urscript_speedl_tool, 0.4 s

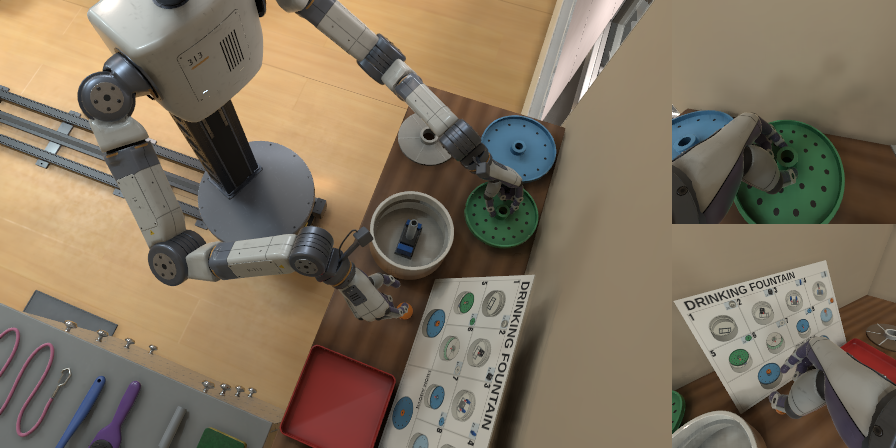R 91 1005 206, 63 75 21, 32 0 -95, 19, tips 16 23 124, 15 70 126, 6 43 74, -10 40 66, -22 39 60. L 360 1133 436, 9 81 -58, -99 0 -15, 16, tips 15 -24 124, 15 -67 125, 7 -44 66, -10 -41 59, -21 -41 53. Base. Camera 1177, -3 94 34, 100 4 0

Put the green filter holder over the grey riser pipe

speedl(in_tool([0.000, 0.000, 0.000, 0.00, 0.00, 0.00]), a=5) # right
rq_move(206) # right
set_thumb([0.000, 0.000, 0.000]) # right
set_index([0.000, 0.000, 0.000]) # right
set_middle([0.000, 0.000, 0.000]) # right
set_ring([0.000, 0.000, 0.000]) # right
set_little([0.000, 0.000, 0.000]) # right
speedl(in_tool([0.045, 0.009, -0.064, -0.03, 0.00, 0.04]), a=5) # left
rq_move(251) # left
set_thumb([0.002, -0.014, -0.004]) # left
set_index([0.003, 0.013, -0.003]) # left
set_middle([0.000, -0.003, -0.007]) # left
set_ring([0.000, -0.002, -0.004]) # left
set_little([-0.001, -0.003, -0.003]) # left
set_base([0.000, 0.000, 0.000])
